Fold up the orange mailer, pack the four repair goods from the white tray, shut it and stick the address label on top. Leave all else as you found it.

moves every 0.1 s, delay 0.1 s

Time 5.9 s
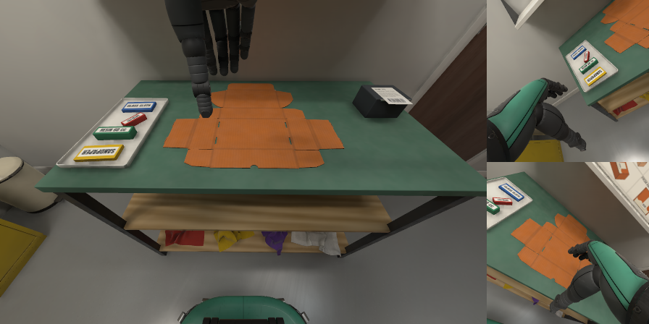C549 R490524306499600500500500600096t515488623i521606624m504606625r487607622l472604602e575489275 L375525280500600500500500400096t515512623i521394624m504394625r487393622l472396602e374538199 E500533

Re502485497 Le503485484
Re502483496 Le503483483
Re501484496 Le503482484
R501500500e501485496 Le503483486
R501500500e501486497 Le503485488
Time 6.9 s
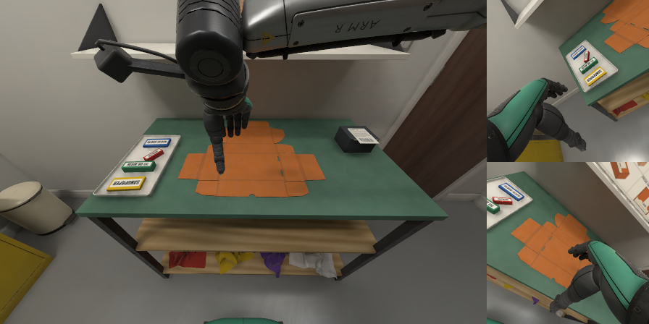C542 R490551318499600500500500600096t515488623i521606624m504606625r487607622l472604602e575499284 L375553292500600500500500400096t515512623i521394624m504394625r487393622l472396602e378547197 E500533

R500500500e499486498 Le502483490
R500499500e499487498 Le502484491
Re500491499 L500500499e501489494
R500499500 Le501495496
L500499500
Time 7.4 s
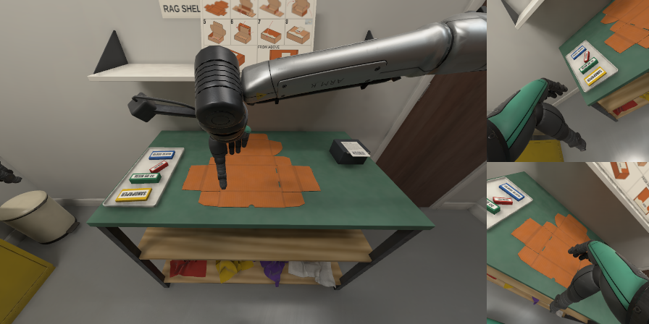C539 R490561322499600500500500600096t515488623i521606624m504606625r487607622l472604602e574502287 L375563296500600500500500400096t515512623i521394624m504394625r487393622l472396602e378549196 E500533

hold
R501499500
hold
hold
hold
hold
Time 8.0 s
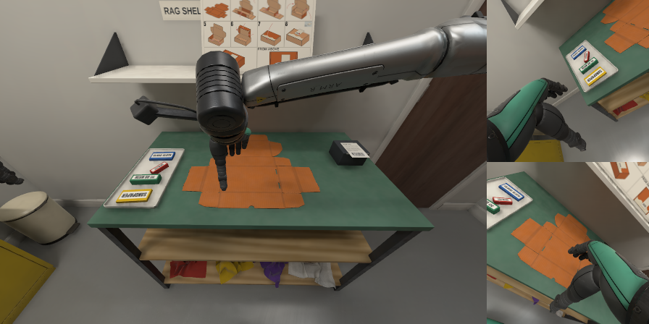C539 R490562322499600500500500600096t515488623i521606624m504606625r487607622l472604602e574502287 L375563296500600500500500400096t515512623i521394624m504394625r487393622l472396602e378549196 E500533

Lt517491502i501493497m500497500
Lt548461497i502480490m500484497r499493498l499498499
Lt558431479i504471482m500471491r498479491l496494496
Lt535413459i505470476m500463482r497474486l492488490
Lt497423456m500472481r496474481l491486488
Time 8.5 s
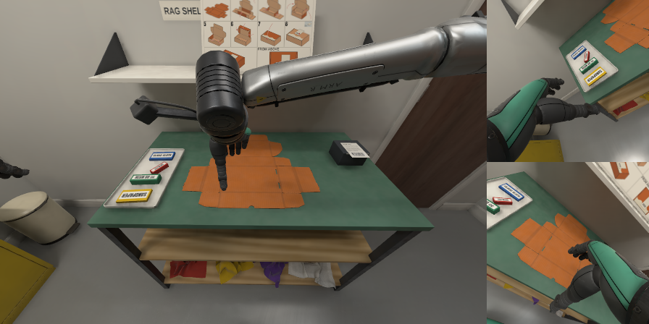C539 R490562322499600500500500600096t515488623i521606624m504606625r487607622l472604602e575502287 L375563296500600500500500400076t573461613i524370611m504370619r486378616l469392600e379549196 E500533

Lt481453472l492487487
Lt481480490m501494493r498491491
Lt488493498r499496496
Lt494496498
Rt518509502i501507497m500503500r500501500 Lm500499500r500499499l500499499
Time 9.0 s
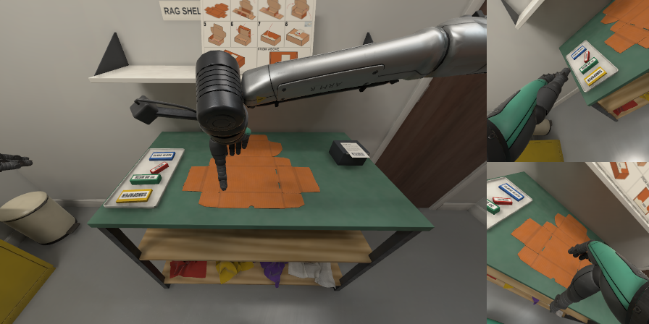C539 R490562322499600500500500600096t515488623i521606624m504606625r487607622l472604602e575502287 L375563296500600500500500400029t557397576i527360601m505347602r482356598l460377586e379549196 E500533

Rt548539497i502520490m500516497r499508497l499502499 Lt499499499
Rt558569479i504529482m500529491r498521491l496506496 Lt501501500
Rt535587459i505530476m500537482r497525486l492512490 Lt501501500
Rt497577456m501528481r496525482l491514488 Lt499500500
Rt480546472r497516487l492513487 Lt499500500
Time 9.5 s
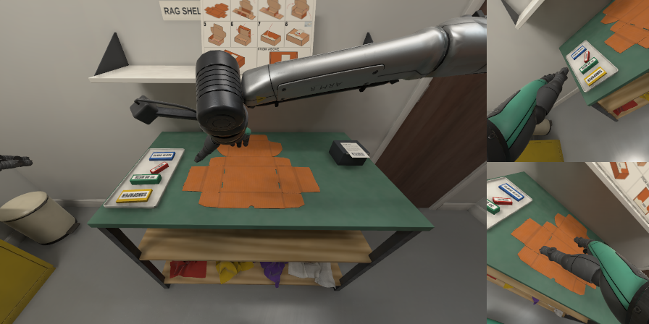C539 R490562322499600500500500600055t581570594i526637604m504644612r485631610l466612597e575502287 L375563296500600500500500400029t556397574i527360601m505346602r482355598l460377585e379549196 E500533

Rt481519490m500506493r498510490
Rt489507498
Rt494503500 Li500497496
R499500499499500501500t496502500l500501499
R496502496497501504500t498501499
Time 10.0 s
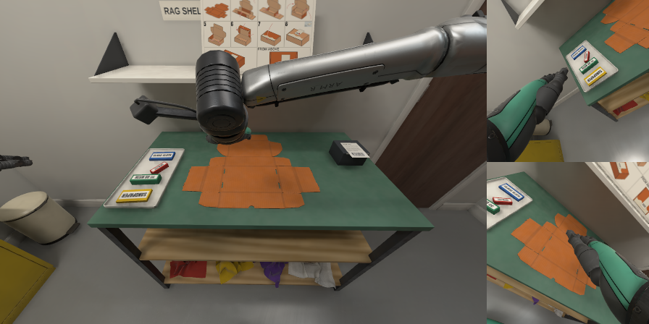C539 R490562322499600500500500600029t556603576i527640601m504653602r482644597l460623586e575502287 L375563296500600500500500400028t555396574i526360601m505346602r482355598l460377585e379549196 E500533

R492505492493502507500e501502501
R488507488489502510500l500500499e503505502
R483508484486503514500e504508503
R479507480482506518500e507512504
R475504476478508521500l500499500e507515505
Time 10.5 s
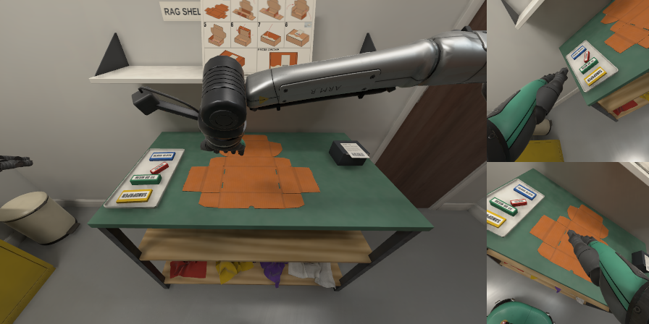C539 R482565315480596482503519598028t555604575i527640601m504653602r482644597l460621587e576505288 L375564296500600500500500400028t555396574i526360601m505346602r482355598l460377585e379549196 E500533

R471500474474510524500i500503496e508517505
R469493474471513527500e508520505
R467484476467516529500l499503496e509523505
R467474480462519531500l499504495e511524504
R470465489457522532500e511526503
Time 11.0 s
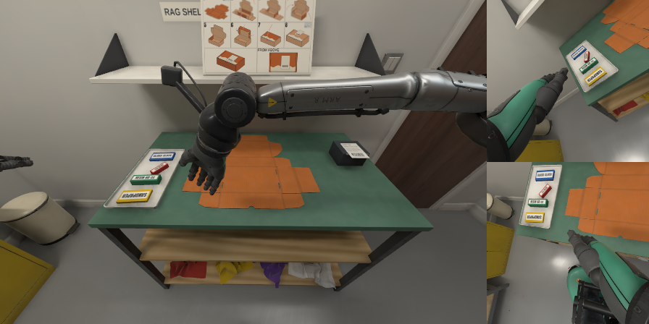C539 R464560301432554450501569573028t555604575i526640601m504653602r482645597l461619590e579515291 L375564296500600500500500400028t555396574i526360601m505346602r482355598l460377585e379549196 E500533

R474457501453525532500e512528502
R481451516450527532500e511529501
R491450533446529532500e512530499
R503456550442531532500e514532497
R516467565439532531500e514532495
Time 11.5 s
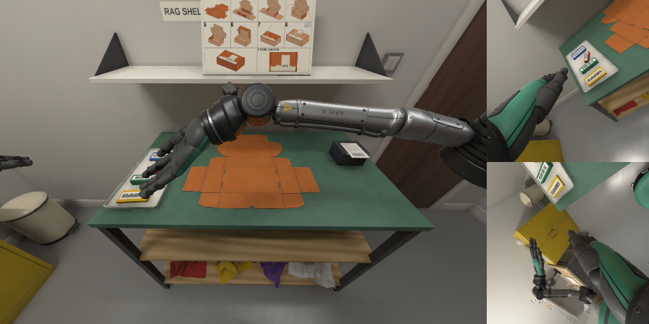C539 R453532311407465487465594496028t555604575i526640601m504653602r482644597l460620588e585529292 L375564296500600500500500400028t555396574i526360601m505346602r482355598l460377585e379549196 E500533

R527482575438532530500
R535500580439533528500
R539520577440533526500
R541538568442532523500e503523496
R542555556444532519500e501521496
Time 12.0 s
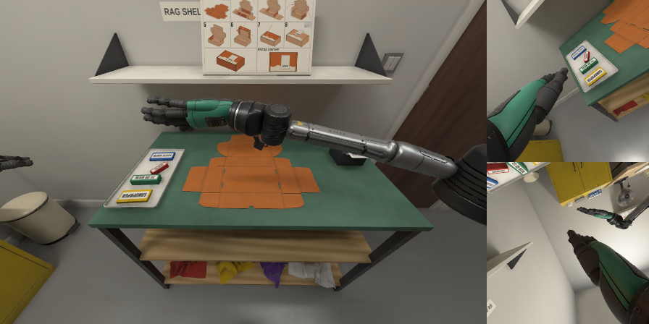C539 R472531354455468583411524461028t555604575i526640601m504653602r482645597l460621588e591544289 L375564296500600500500500400028t555396574i526360601m505346602r482355598l460377585e378549196 E500533

R542570541444531515500e499518497
R544575526444532514500e500516496
R549574512445534514500e502513496
R554559502448536515500e506507495
R557543495453539517500e509502494
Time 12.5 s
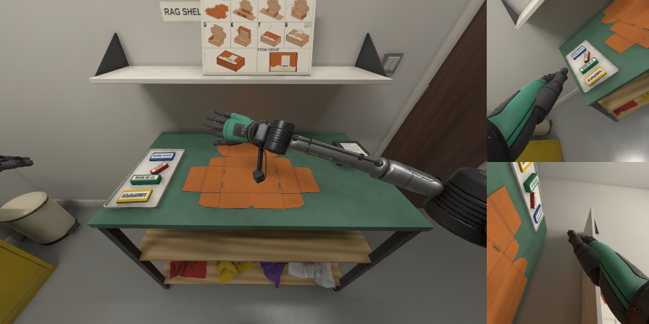C539 R499572370507559581405481523028t555604575i526640601m504653602r482645597l460621588e592553287 L375564296500600500500500400028t555396574i526359601m505346602r482355598l460377585e379549196 E500533

R557526490459542517500e510497494
R555513487465543516500e511495494
R550504485470541515500e511495494
R545500483474539513500e511494494
R540497481478537510500
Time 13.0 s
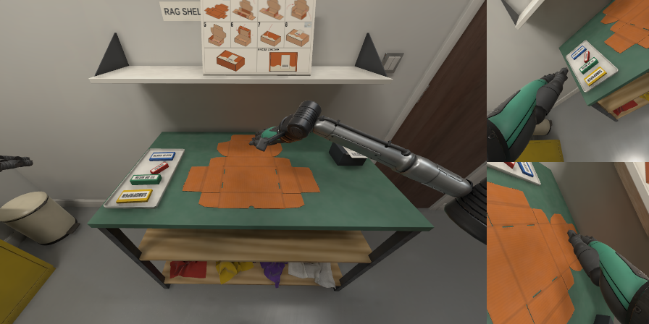C539 R528584361516598512456496590028t555604575i526641601m504653602r482645597l460621588e598552283 L375564296500600500500500400029t555396574i526359601m505346602r482355598l460377585e379549196 E500533

R535495481481534508500
R530494481483530506500
R526493482485527505500
R522493484487523503500
R518493486490519502500
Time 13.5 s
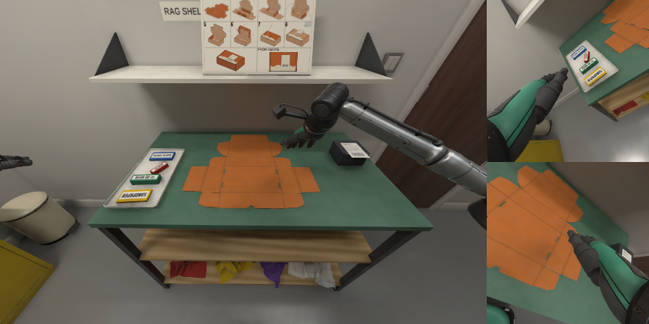C539 R545582349496597475512526596028t555604575i526641601m504653602r482645597l460621588e602550280 L375563296500600500500500400029t555396574i526359601m505346602r482355598l460377585e378549196 E500533

R514493489492515501500
R510495492494511501500
R507497494496508500500
R504498497498504500500
hold
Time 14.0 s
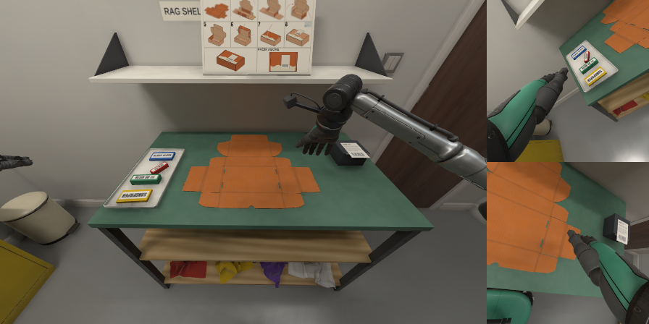C539 R550580343487593465532537587028t555604575i526641601m504653602r482645597l460621588e604549278 L375563296500600500500500400029t555396574i526359601m505346602r482355598l460377585e378549196 E500533

hold
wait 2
L501501500500500499500
L501503501500499498500
L501505501500498497500e501505500
Rl500500499 L502507501499498496500e500508503
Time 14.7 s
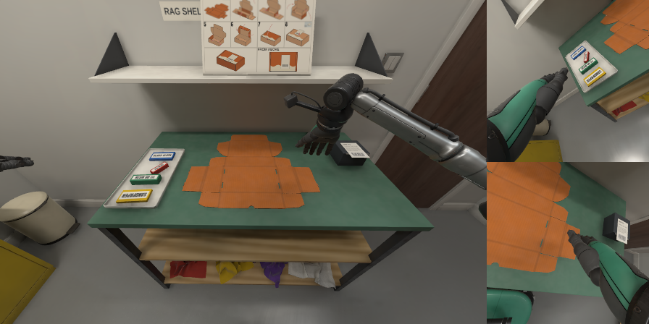C539 R550579343487593465532537587028t555604575i526641601m504653602r482645597l460621587e604549278 L375564297501600500501500400029t555396574i526359600m505346602r482355598l460377585e379549196 E500533

Re500498500 L503509502499498495500e499510504
Rl500500499 L504512504499498494500e501514505
Rl499503496 L505512505499498493500e501513506
L507516505499498492500e502516507
L510516508499498491500e502518509
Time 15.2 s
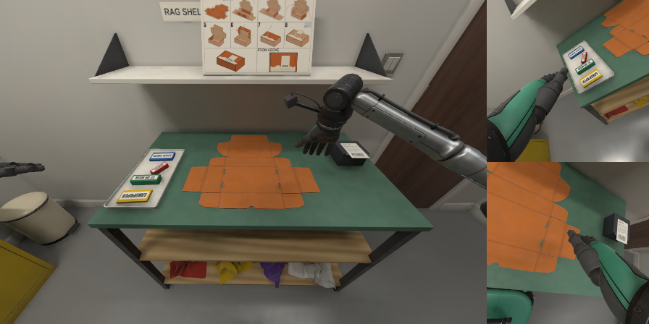C539 R550580343487593465532537587028t555604575i526641600m504653602r482645597l461619590e605549278 L377570298512599498505498400029t555396574i526359600m505346602r482355598l460377585e379555199 E500533

L513516510498498491500e502519511
L516517511497499490500e502519514
L519517513497499490500e503520516
L521517515497500490500e503520519
L525516517497501490500e504520521
